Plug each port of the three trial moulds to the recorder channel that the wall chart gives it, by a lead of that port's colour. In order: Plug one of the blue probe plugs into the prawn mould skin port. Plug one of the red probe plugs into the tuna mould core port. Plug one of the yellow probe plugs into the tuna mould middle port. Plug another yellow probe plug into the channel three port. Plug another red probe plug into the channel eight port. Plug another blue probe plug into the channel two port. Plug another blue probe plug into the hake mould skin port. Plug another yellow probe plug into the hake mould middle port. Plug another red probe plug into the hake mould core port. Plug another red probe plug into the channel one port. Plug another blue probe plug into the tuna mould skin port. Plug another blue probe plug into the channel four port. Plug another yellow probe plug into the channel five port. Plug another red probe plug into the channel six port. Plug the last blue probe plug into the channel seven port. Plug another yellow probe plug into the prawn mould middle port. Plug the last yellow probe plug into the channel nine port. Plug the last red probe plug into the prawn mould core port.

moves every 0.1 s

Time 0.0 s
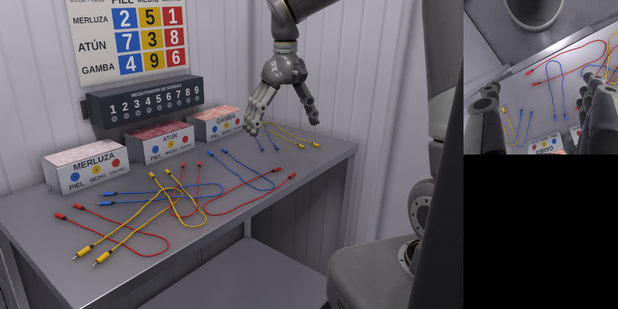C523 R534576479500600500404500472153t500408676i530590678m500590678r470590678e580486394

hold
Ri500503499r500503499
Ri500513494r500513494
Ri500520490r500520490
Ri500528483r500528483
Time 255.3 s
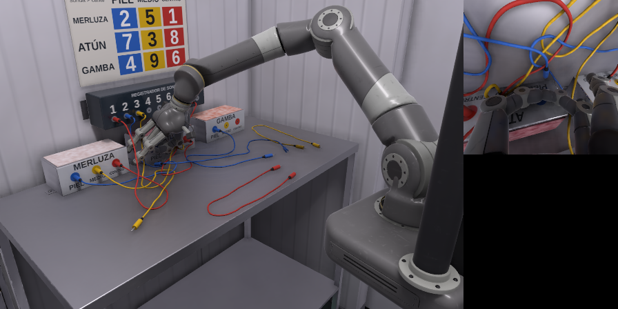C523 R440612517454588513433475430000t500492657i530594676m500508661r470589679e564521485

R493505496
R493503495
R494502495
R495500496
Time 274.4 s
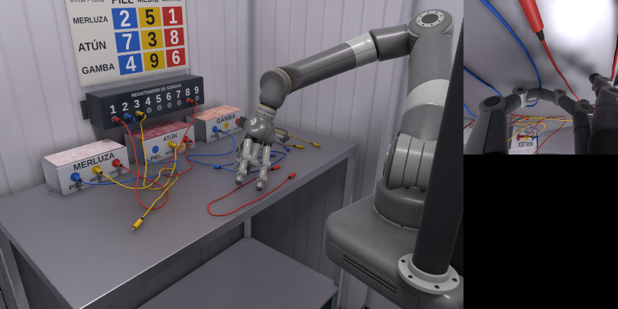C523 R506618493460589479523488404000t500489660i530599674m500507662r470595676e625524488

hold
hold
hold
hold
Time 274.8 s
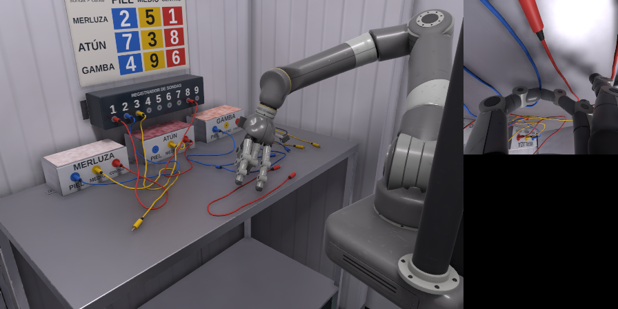C523 R506618493460589479523488404000t500489660i530599674m500507662r470595676e625524488

hold
hold
hold
hold
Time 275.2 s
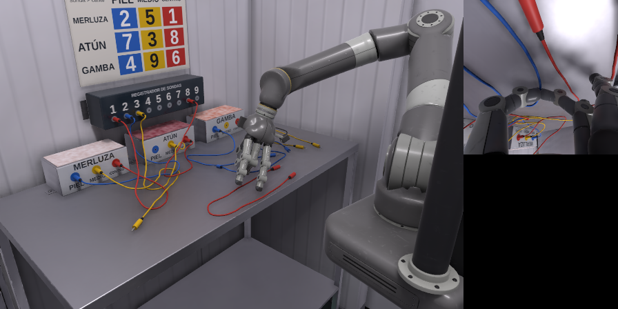C523 R506618493460589479523488404000t500489660i530599674m500507662r470595676e625524488

hold
hold
hold
R501502500
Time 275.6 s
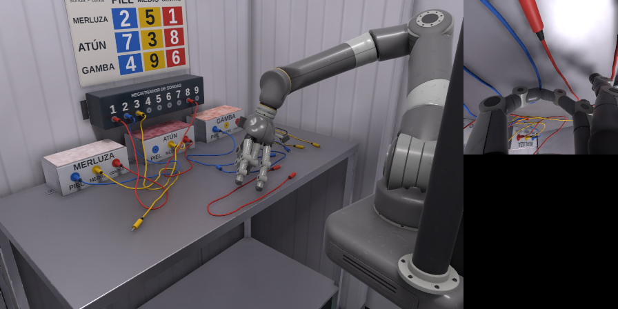C523 R506618493460589479523488404000t500489660i530599674m500507662r470595676e625524488

R501501500t500512490i500502499m500481485r500507497
R501500500t500501495i500514492m500497494r500517491
R501498500t500492498i500522486m500510498r500527483
R500489500t500490499i500520487m500512499r500522485
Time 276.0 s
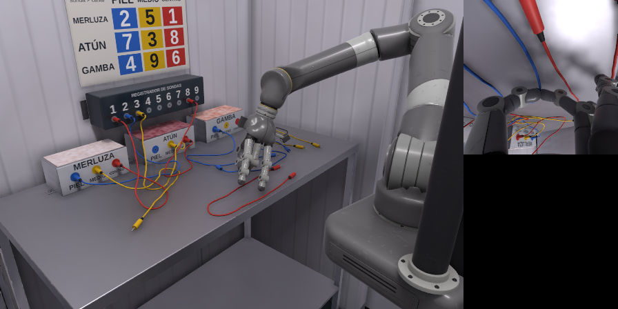C523 R506618493460590480524490404000t500487657i530611667m500508659r470611668e626524487

R499481500502501501500t500490501i500514489m500512501r500513489
R497479502501509501500t500495501m500506501r500506495
R493481504500517501500i500503497
R490487506500522500500m500499500r500505496
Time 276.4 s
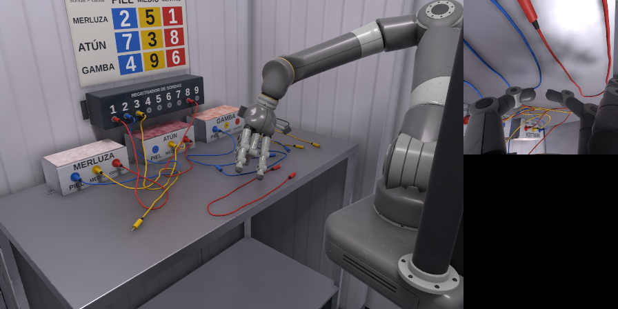C523 R505609494457589487511491401017t500479658i530624658m500519660r470622659e626517481

R489494506500524500500r500503497
R489498506501525501500i500503497r500501499
R490498506501525501500
R490498506501525501500
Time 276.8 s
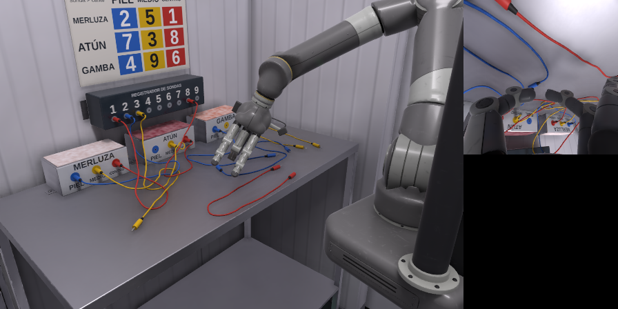C523 R500607497455589504474492404017t500479658i530622659m500518660r470625657e617504470

R489499507501525501500
R488501507501524501500
R487502508501522501500
R488504509501518500500
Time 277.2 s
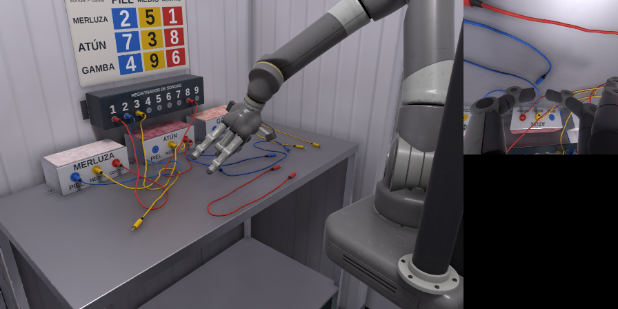C523 R495608500459589521441492420017t500479658i530622659m500518660r470625657e601493456

R490505509501513500500
R494504507501507500500
R497503504
R499502502500500500500
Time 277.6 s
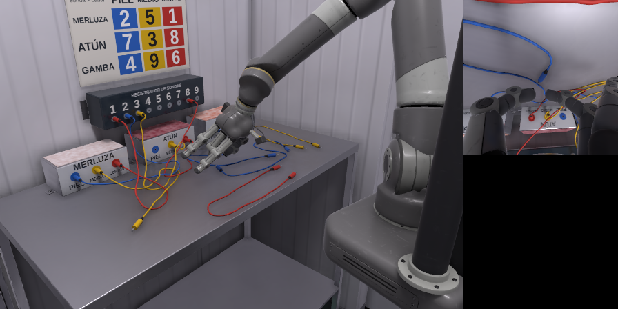C523 R492609503462588527431492428017t500479658i530622659m500518660r470625657e593491454

hold
hold
hold
R498509495500502500500
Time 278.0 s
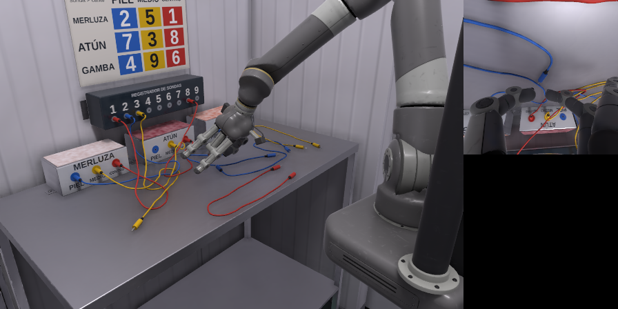C523 R491610503462588527431492428017t500479658i530622659m500518660r470625657e593491454

R496519491500504500500
R496521492
R498517497
R501513500
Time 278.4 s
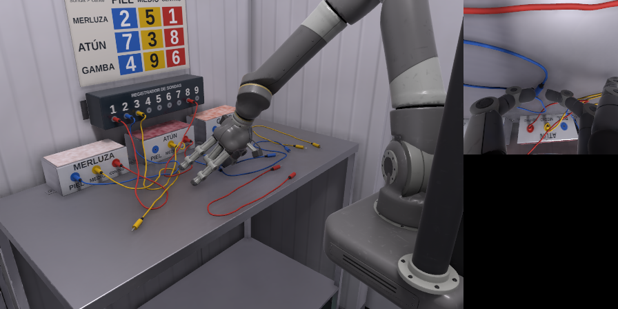C523 R490618501463589528429492430017t500479658i530622659m500518660r470625657e586492454

R501509500
hold
hold
hold
Rt500504500i500502498m500496500
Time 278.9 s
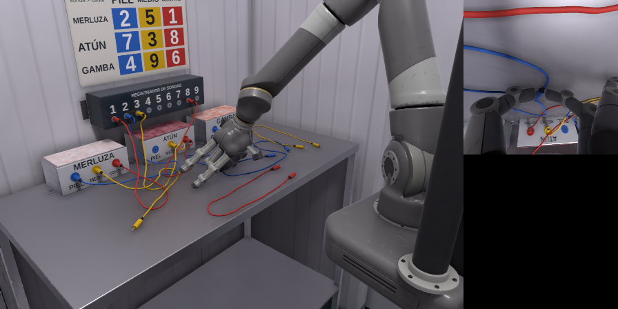C523 R490620501463588528429492430016t500479658i530622659m500518660r470625657e584492455

Rt500505500m500495500
hold
Rt500504500m500495500
Rt500501499m500497498
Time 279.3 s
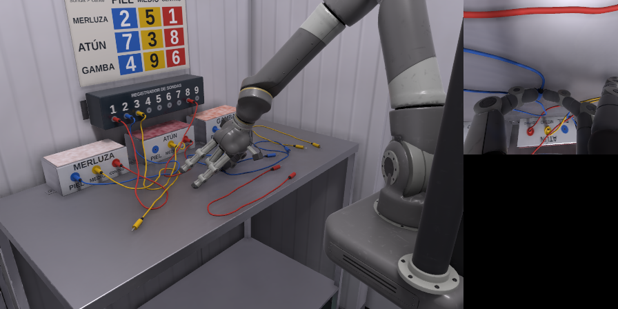C523 R490620501463588528429492430006t500484658i530622660m500513660r470625657e584492455

Ri500500499m500496498r500497503
Rt500502498i500499501m500495498r500496504
Ri500499501m500496499
Rt500503499i500499501r500497503
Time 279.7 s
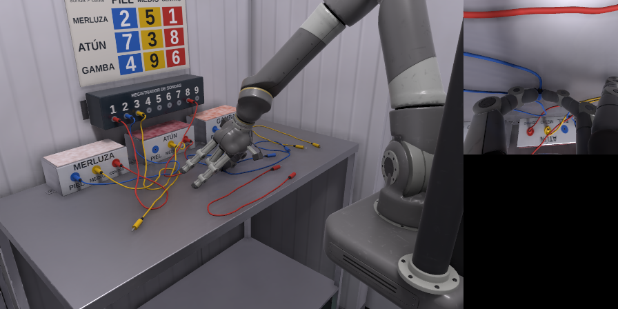C523 R490620501462588527429492430005t500483657i530621660m500512659r470620661e585492455

Rt500504498m500495498r500498501
Rt500505498i500498502m500494497r500499501
R500500500i500497502m500493497r500498501
R500499500t500506497m500492496r500496503
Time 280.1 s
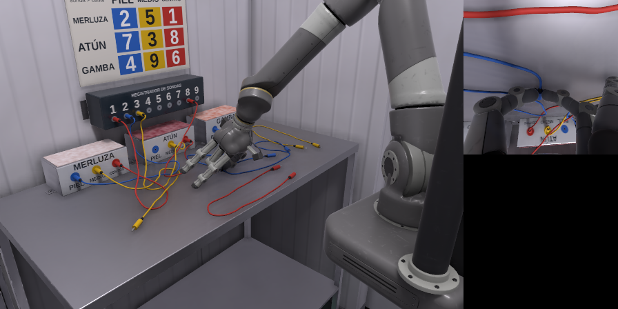C523 R490620501462588528429492430005t500484658i530621661m500512660r470619662e585492455

R500498500i500497502r500497502
R500497500t500507496i500494505m500490495r500495503
R501491499i500492506r500495503
R502484498t500508496i500492506m500489494r500493505
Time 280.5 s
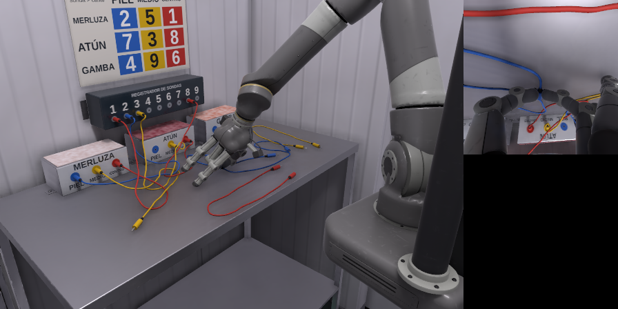C523 R491617500463588528429492430005t500484658i530614666m500512660r470612667e586492454

R503476497i500493505r500492505
R504471497t500509495i500492505m500487493r500492505
R505470498499500501500i500493504r500492505
R506471499497500502500m500486492r500492504
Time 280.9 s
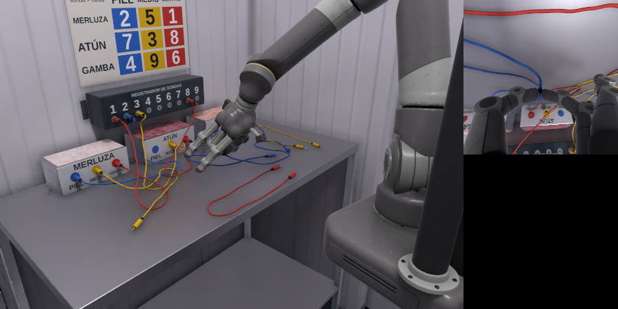C523 R493604499462588527429491430005t500484658i530605672m500512660r470603673e593489447

R506472500497500503500t500510494i500495503m500485491
R506471501497500503500t500511494i500496502m500484491
R507470502496499503500m500483490r500501500
R509469503495499504500t500512493i500499500r500503499e535507511
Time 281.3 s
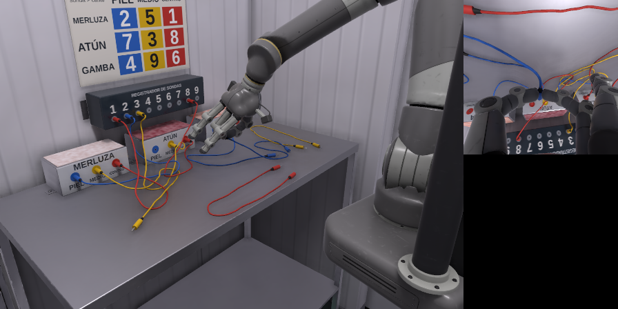C523 R495593499458588523430485430004t500484658i530600674m500512660r470598674e603488444

R510468504494500505500m500482489
R511463505494499506500i500501499m500481488
R513453505492499507500t500513492m500480488
R509450507489499509500
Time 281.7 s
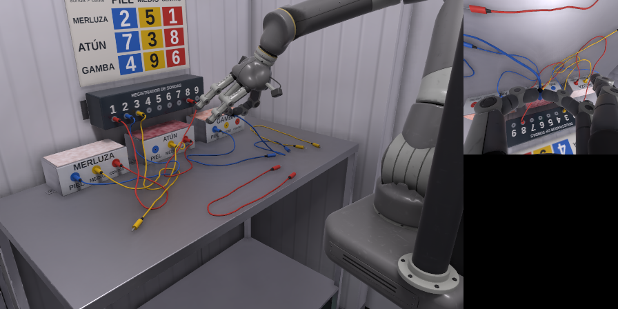C523 R500576501451586515432473432004t500484658i530601673m500512660r470601674e621493450

R498460509486499512500t500514491i500499501m500479487r500499500
R481483509485498514500
R465512508486498513500t500515490i500498501m500478485r500498501
R456532506487499512500
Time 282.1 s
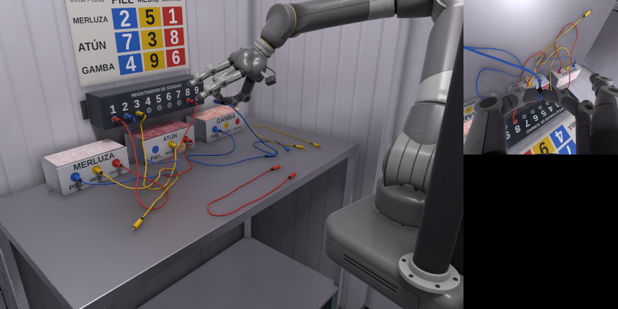C523 R490570504434575494442445440004t500484659i530599674m500512660r470599674e626504466

R453540505488499512500i500497501m500477484r500498501
R453540504489499512500
R454540505489499512500t500516489i500497501m500476483r500497501
R453540505490500510500
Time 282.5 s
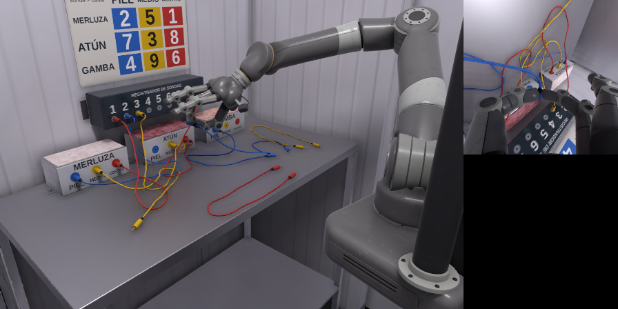C523 R469586505424561480454426451004t500484659i530596675m500512660r470596675e617523490

R453540506492500508500
R457538506495500506500
R466537507
R479533506i500499501r500499501
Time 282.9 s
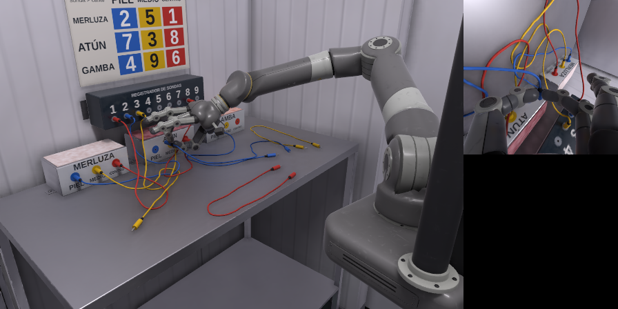C523 R452602508420555475459420456004t500484659i530596675m500512660r470595676e603540503

R492528502
R499521501
R499511501t500516490m500476484
R497504501t500513492i500497501m500481488r500497501
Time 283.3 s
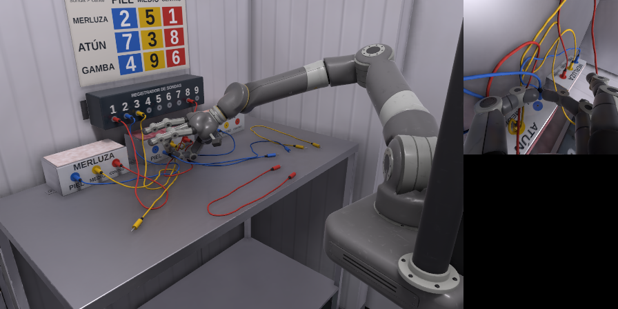C523 R451609508420555476459420455004t500484659i530595676m500512660r470595677e600545505

Rt500509495i500496502m500486493r500496501
R499501500i500498501m500487493r500498501
Rr500501500
Ri500502499r500502499
hold
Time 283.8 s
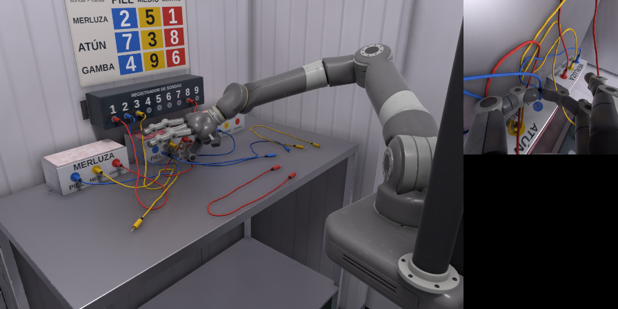C523 R450609509420555476459421455004t500485659i530593677m500512661r470593677e599545505

hold
R496500504
R493501508500501501500
R491502510500502501500
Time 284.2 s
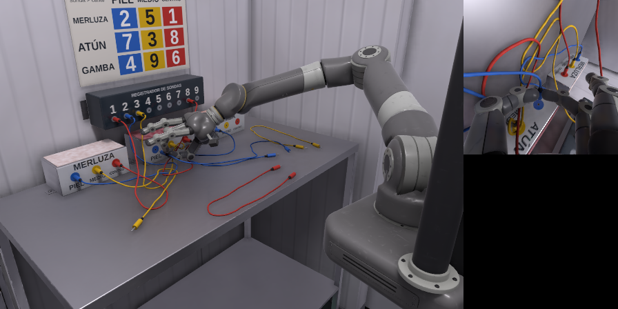C523 R448610511419554477459420456004t500485659i530594677m500512661r470593677e598547506

R492501509
R493500507500501500500
R495500506
R496500504
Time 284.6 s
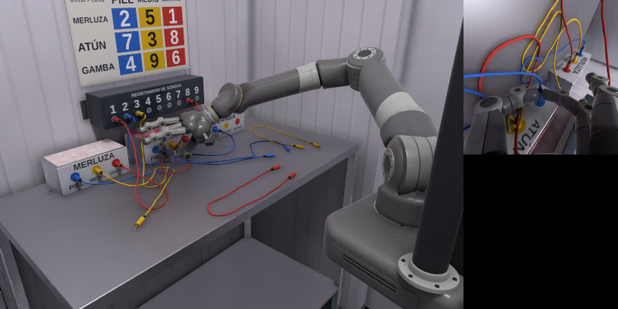C523 R446610514419555478458420456004t500485659i530594677m500512661r470593677e595548506

R497500503
R497500503
R497500503
R498500503i500501500m500485491r500501500
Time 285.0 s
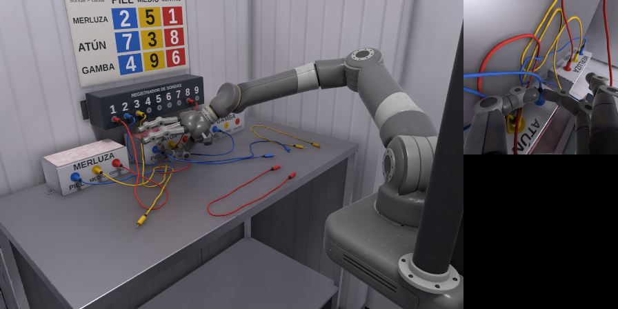C523 R444610514419555478458420456004t500485659i530594677m500512661r470593677e593548506

Rt500511494m500483490
Rt500513493m500480488
Rt500514491m500478486
Rt500516490m500475483
R497500504t500517489m500474482
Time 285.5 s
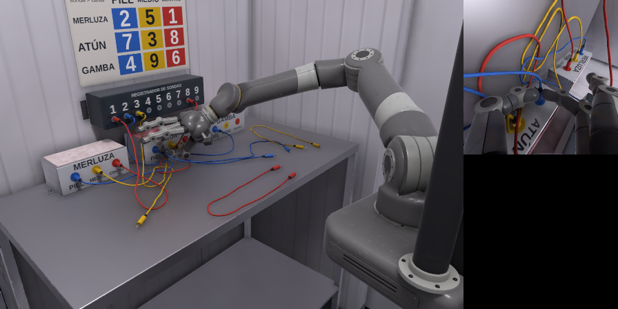C523 R444610515419555478458420456004t500485659i530595677m500512661r470594677e593548506

R495500506
R494500507
R494500506
R494500507
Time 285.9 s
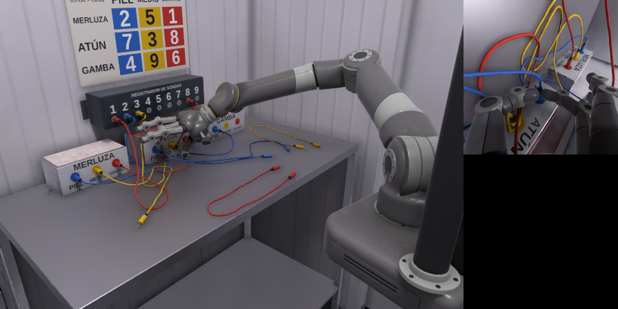C523 R443610516419555478458420457004t500485659i530595677m500512661r470594677e592549507

R493500508
R494499508
R494500507
R495500506
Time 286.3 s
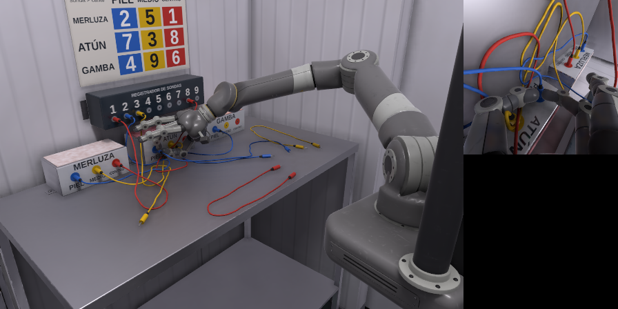C523 R442610517419555478458420457004t500485659i530595677m500512661r470594677e590550507

hold
hold
hold
R499500501t500515490i500503498m500476484r500503498
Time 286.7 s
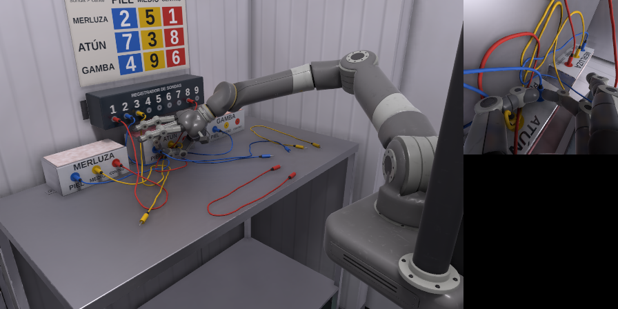C523 R442610517419555478458420457004t500485659i530595677m500512661r470594677e590550507

R500500500t500507494i500514492m500488491r500515492
Rt500498498i500520489m500501497r500522487
R500500500t500494500i500521487m500507499r500526483
Rt500494500i500516489m500508500r500521485
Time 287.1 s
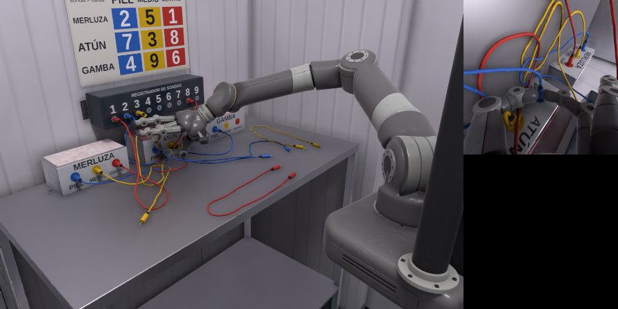C523 R441610517419555478458420456006t500484658i530615666m500513659r470613667e590549507

R503498499t500494500i500510491r500518485
R513495494t500495500i500505496m500502501r500514487
R524488488500500502500i500504496r500514486
R529472484r500511489
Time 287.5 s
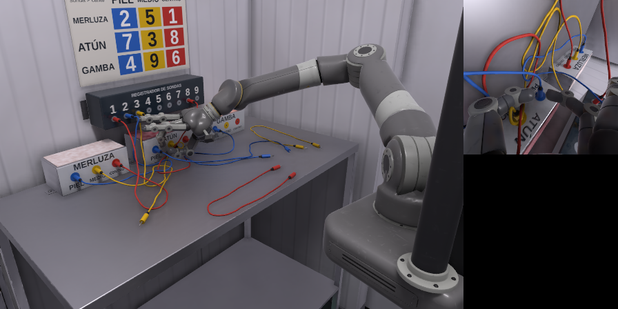C523 R446608516420556479456421457018t500478658i530623658m500519660r470620661e595545505

R530459478501499502500t500501500r500514486
R532450474503500503500r500517484
R532456482503505501500r500503497
R526474490503510498500r500498502e525459467
